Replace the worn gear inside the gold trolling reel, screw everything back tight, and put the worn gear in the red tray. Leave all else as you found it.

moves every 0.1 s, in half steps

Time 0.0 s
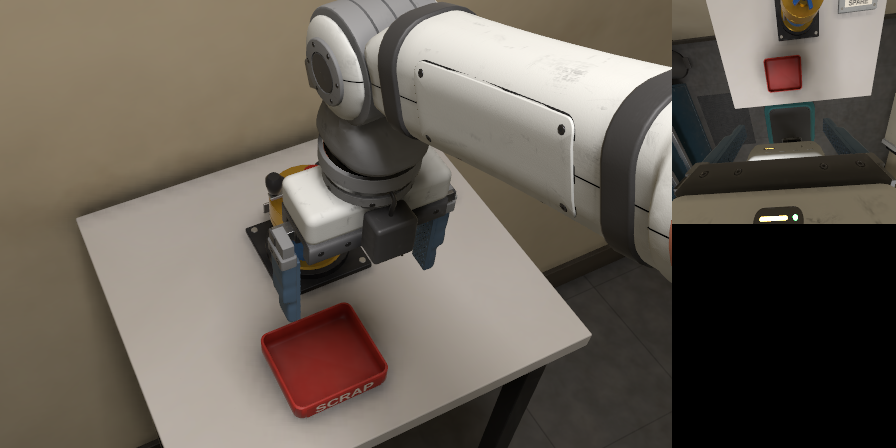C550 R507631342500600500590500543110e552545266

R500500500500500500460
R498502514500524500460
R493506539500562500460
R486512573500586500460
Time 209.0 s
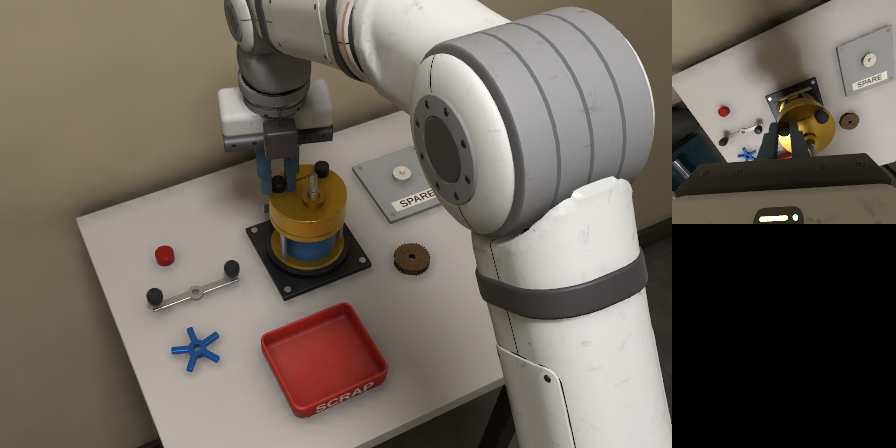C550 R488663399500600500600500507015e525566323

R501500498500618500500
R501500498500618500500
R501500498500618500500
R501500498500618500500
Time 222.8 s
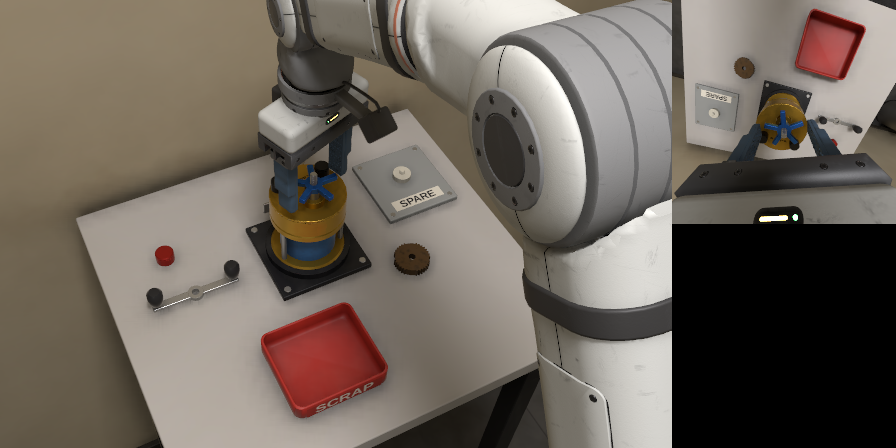C550 R497658394500600500434500425066e530561317

R500498500500412500500
R500498500500392500500
R500498500500388500500
R500500500500388500500
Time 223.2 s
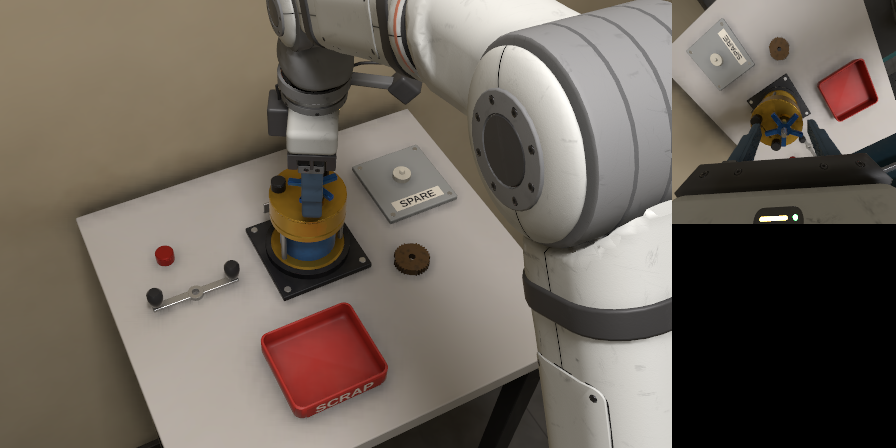C550 R497658394500600500507500400066e530561317

R501500498498388499500
R501500498498388499500
R500498500500388500500
R500498500500388500500
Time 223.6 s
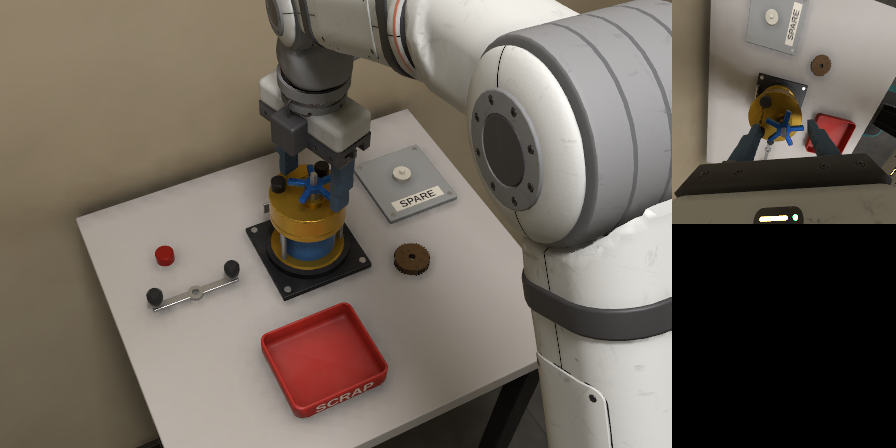C550 R497658394500600500579500438066e530561317

R500498500500388500500
R500500500500388500500
R500500500500388500500
R500500500500388500500
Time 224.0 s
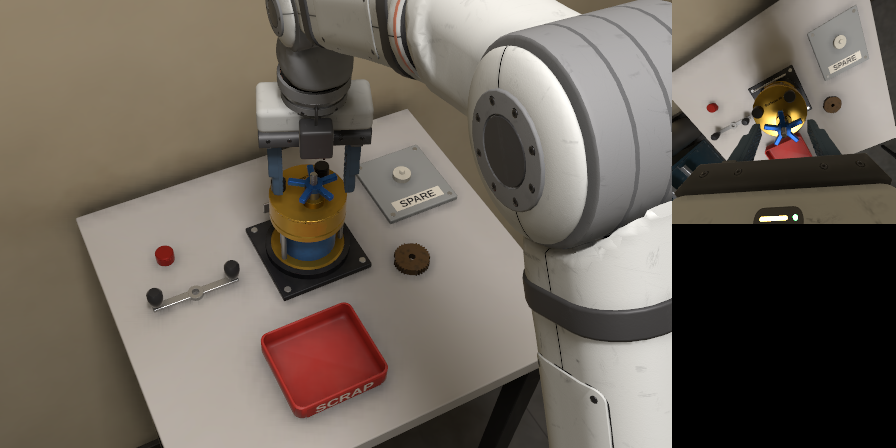C550 R497658394500600500600500506066e530560317

R500498500500388500500
R502498501498388499500
R500498500498388499500
R500500500500388500500
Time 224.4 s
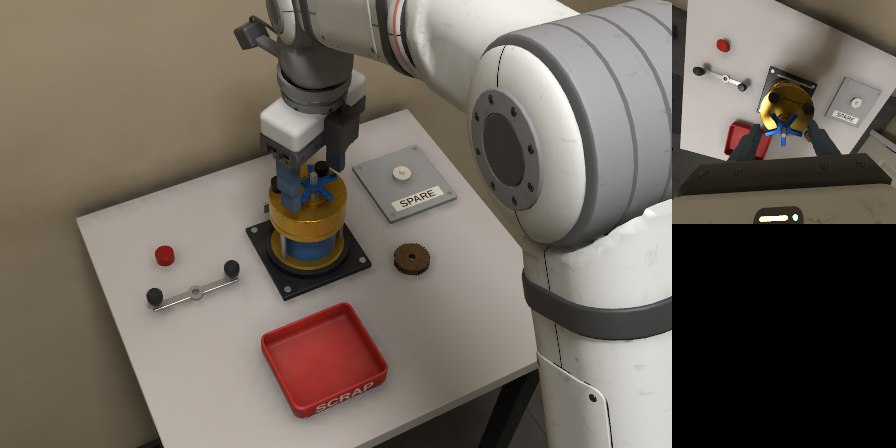C550 R497658394500600500562500578066e530561317

R500500500500388500500
R500500500500388500500
R500500500500392500500
R500498500500410500500
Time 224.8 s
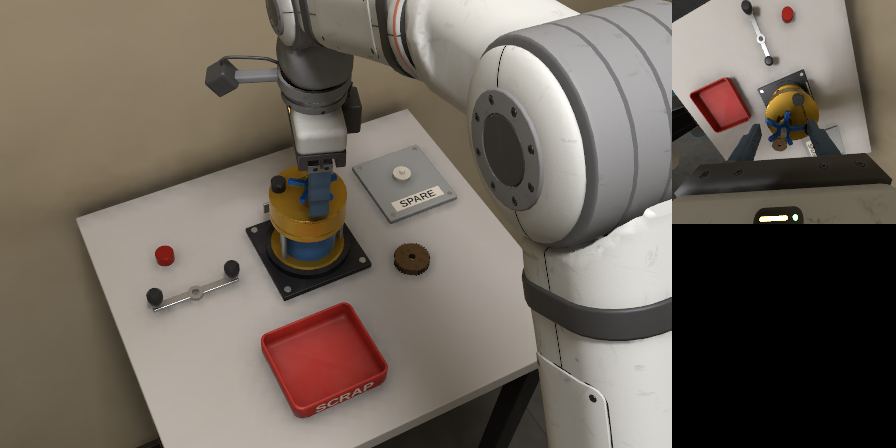C550 R497658394500600500485500599066e530560317

R500498500500432500460
R500500500500462500460
R501500498500488500460
R500500500500500500460
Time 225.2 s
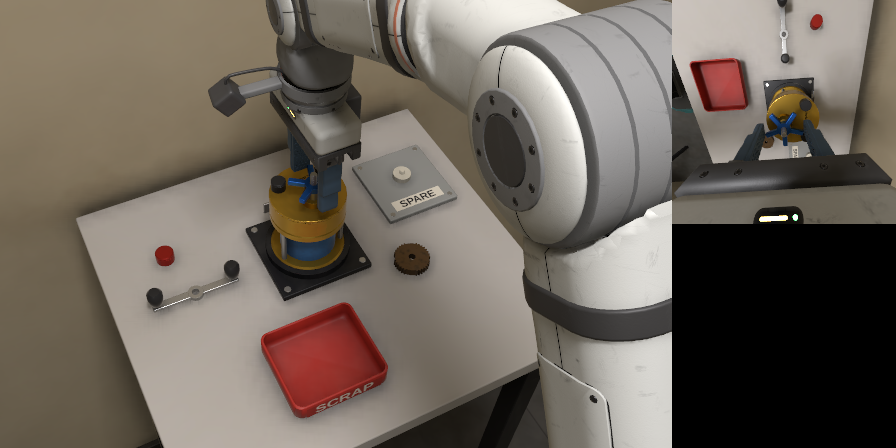C550 R497658394500600500454500589055e530560317

R500500500500500500460
R500500500502500501490
R500500500502508501490
R500500500500550500490
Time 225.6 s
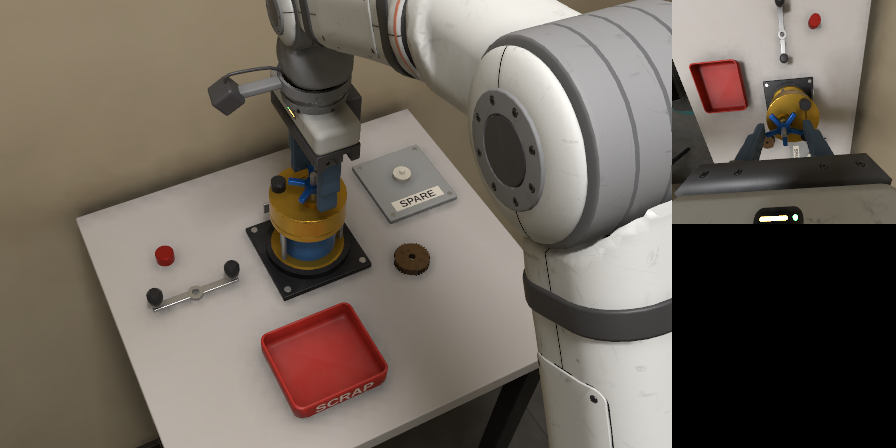C550 R497658394500600500460500592054e530560317

R500500500500594500500
R500500500502614501500
R500500500502618501500
R500500500500618500500
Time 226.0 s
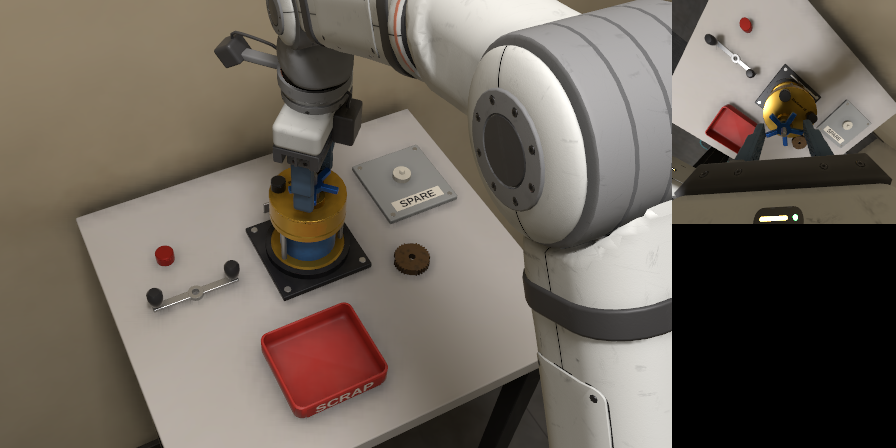C550 R497658394500600500531500595054e530560317

R500500500500618500500
R500500500501618498500
R500500500501618498500
R500500500503618499500
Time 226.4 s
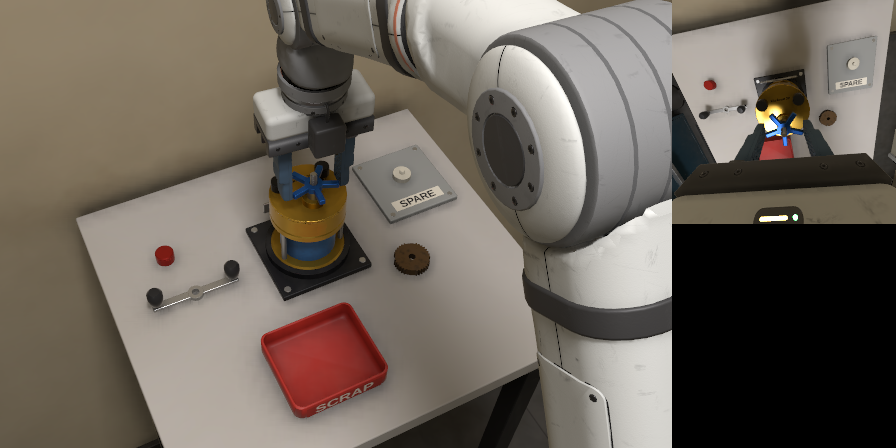C550 R497658394500600499593500537054e530561317

R500500500501618498500
R500500500501618498500
R500500500500618500500
R500500500500618500500
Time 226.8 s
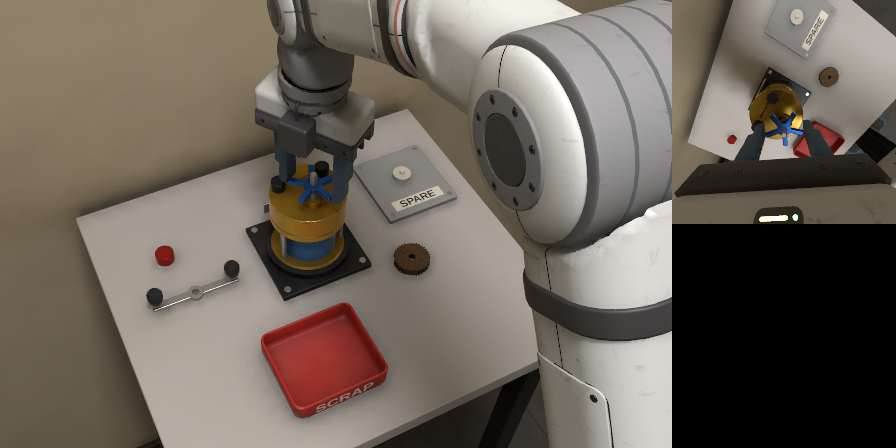C550 R497658394500600500582500442054e530561317

R500500500501618498500
R500500500500618500500
R500500500500618500500
R500500500500620500500
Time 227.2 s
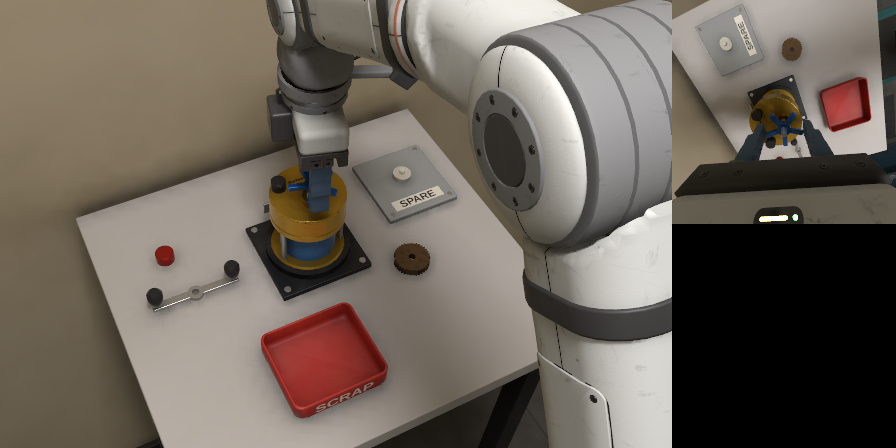C550 R497658394500600500508500400054e530560317

R500500500500620500500
R500500500500618500500
R500500500500610500500
R500500500500570500500
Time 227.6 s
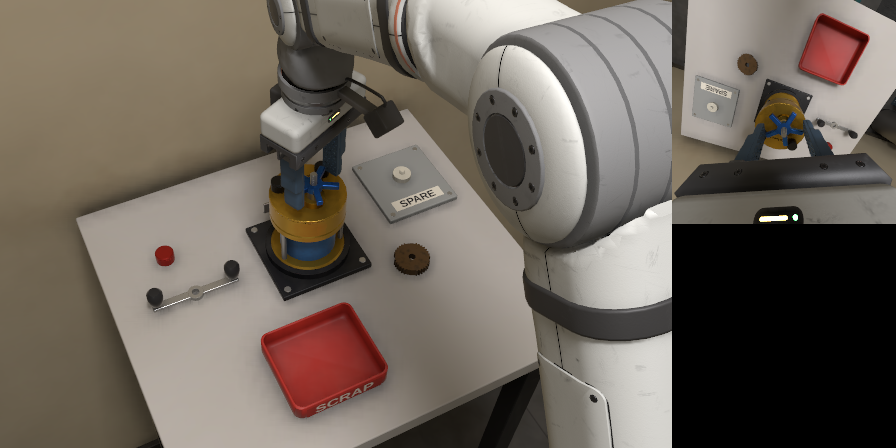C550 R497658394500600500433500426054e530561317

hold
R500500500500504500500
hold
hold
R500500500500500500512
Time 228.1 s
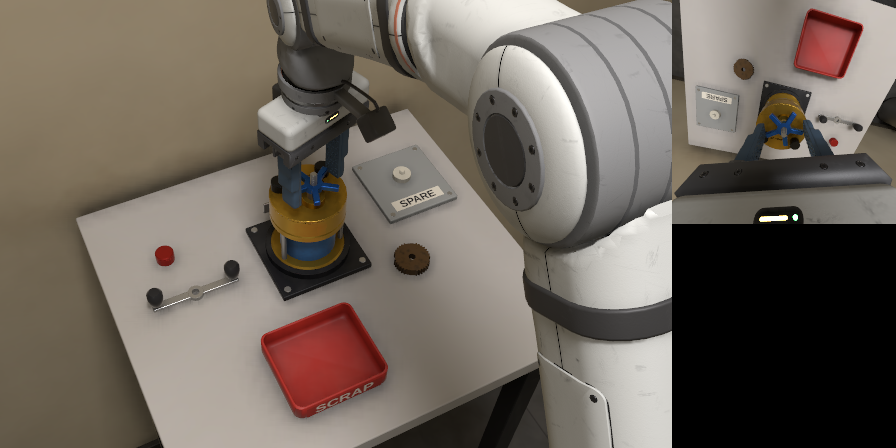C550 R497658394500600500429500429054e530561317

hold
hold
hold
R500500500500492500500
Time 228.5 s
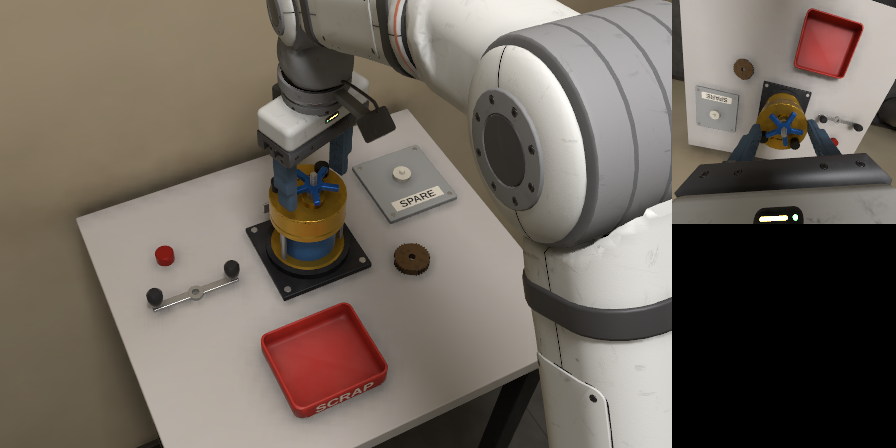C550 R497658394500600500429500429066e530561317

R500500500500454500500
R500500500500412500500
R501498498500392500500
R501498498500388500500
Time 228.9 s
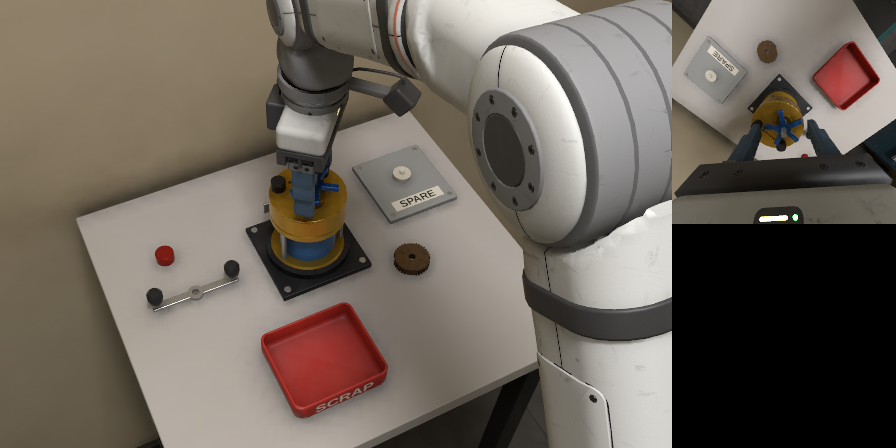C550 R497658394500600500486500401066e530560317

R500500500500388500500
R500500500500388500500
R500500500498388499500
R500498500498388499500
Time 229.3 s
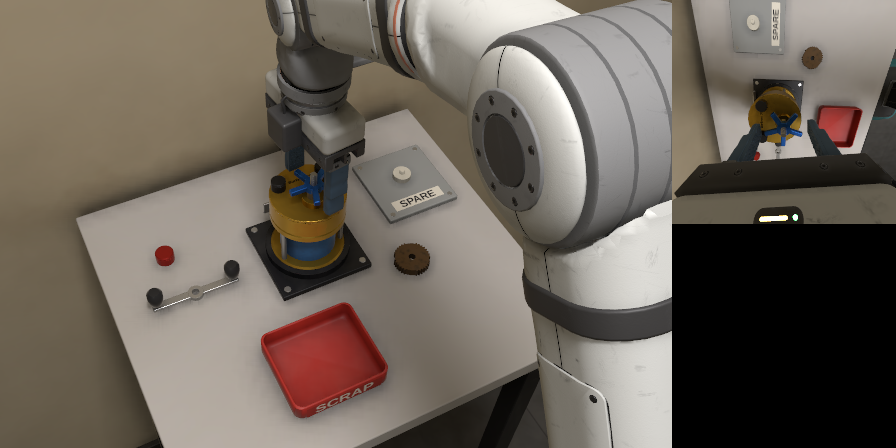C550 R497658394500600500564499423066e530561317

R500500500500388500500
R500500500500388500500
R500500500500388500500
R500500500500388500500
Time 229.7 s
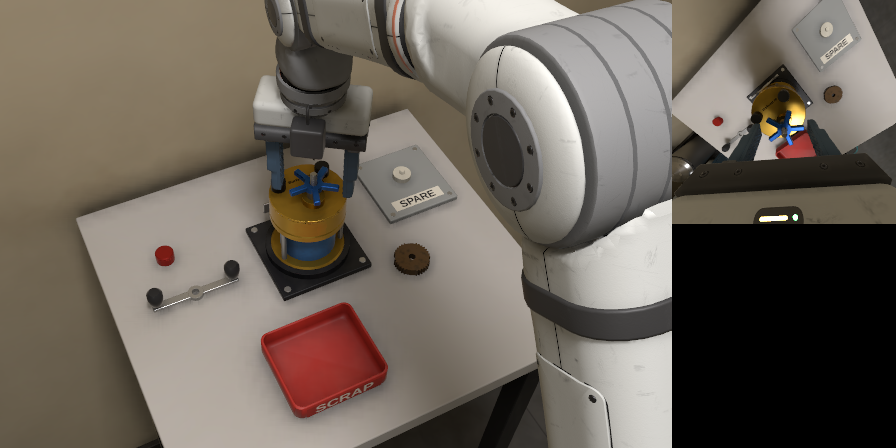C550 R497658394500600500600500496066e530561317

R502500501500388500500
R502498501500388500500
R500500500498388499500
R501500498500388500500
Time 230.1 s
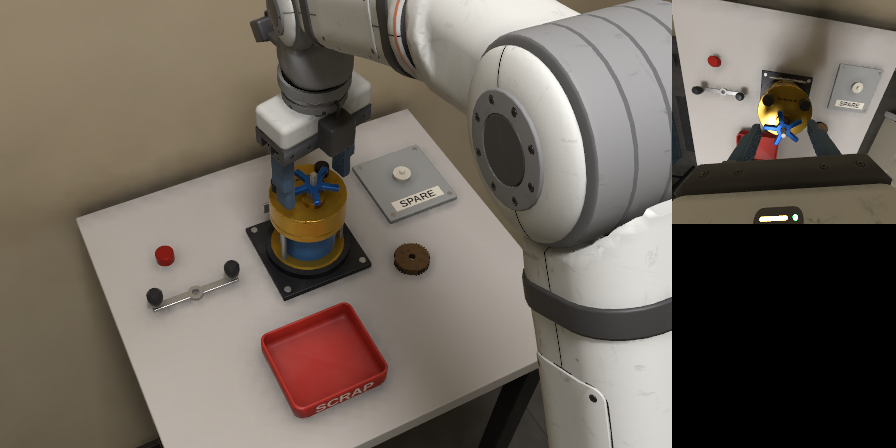C550 R497658394500600500577500564066e530561317

R500500500500388500500
R500498500500388500500
R498500499500388500500
R500500500500390500500
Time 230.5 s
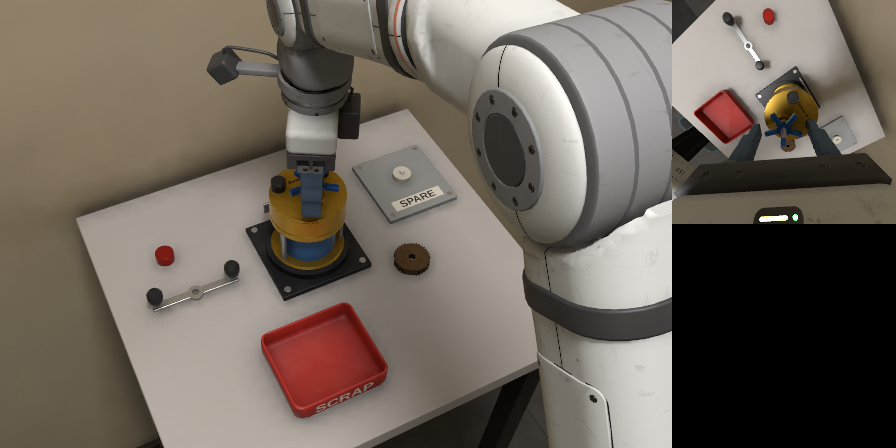C550 R497658394500600500494500600066e530560317

R500498500500408500500
R500498500500434500460
R501500498500464500460
R501500498500488500460
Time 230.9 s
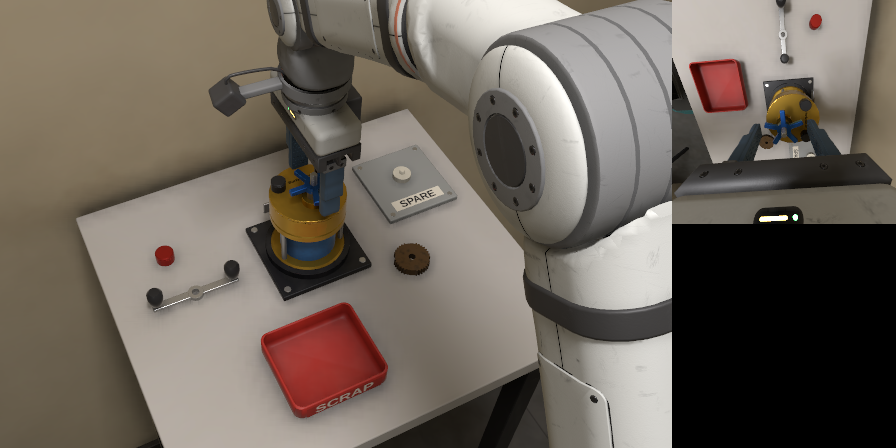C550 R497658394500600500454500589060e530560317

hold
R500500500500500500460
R500500500500500500490
R500500500500508500490
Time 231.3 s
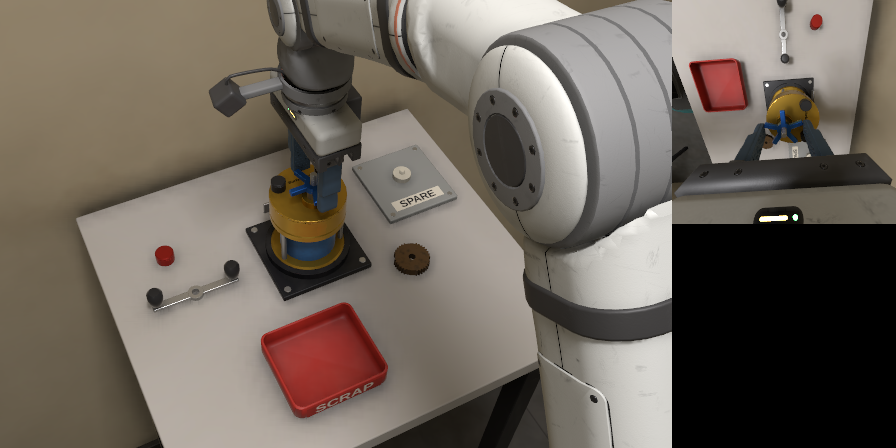C550 R497658394500600500455500589054e530560317

R500500500500550500490
R500500500500594500500
R500500500500614500500
R500500500500616500500
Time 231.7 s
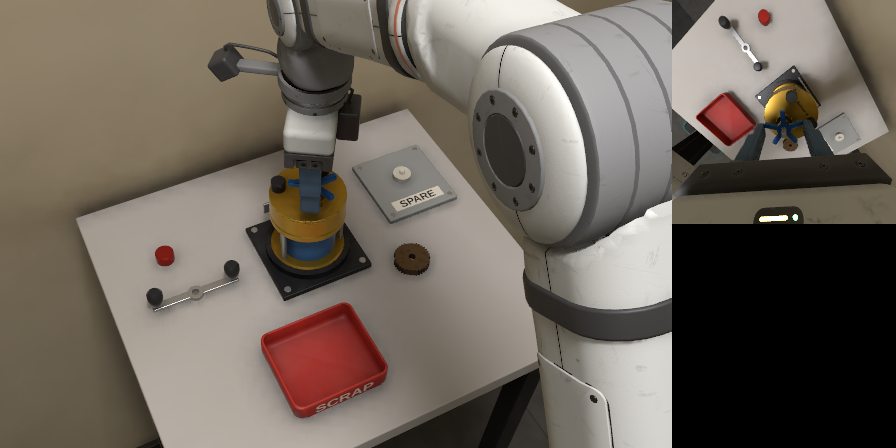C550 R497658394500600500521500598054e530560317

R500500500500618500500
R500500500500618500500
R500500500500618500500
R500500500500618500500
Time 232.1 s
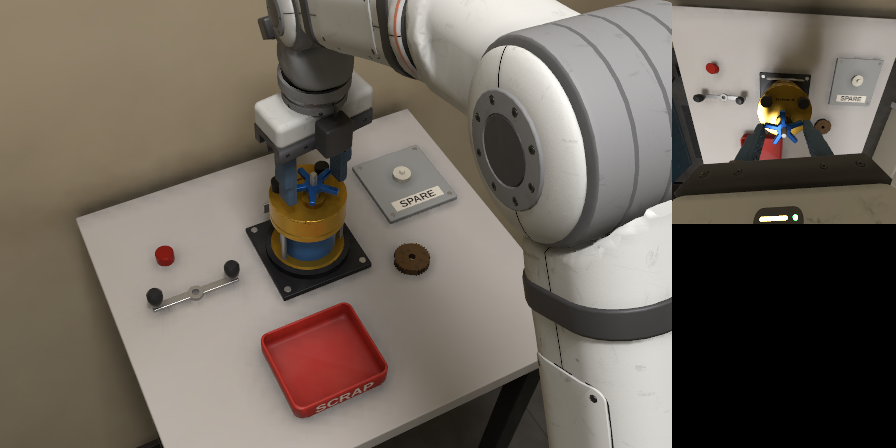C550 R497658394500600500588500547054e530561317

R500500500500618500500
R500500500500618500500
R500500500500618500500
R500500500500618500500
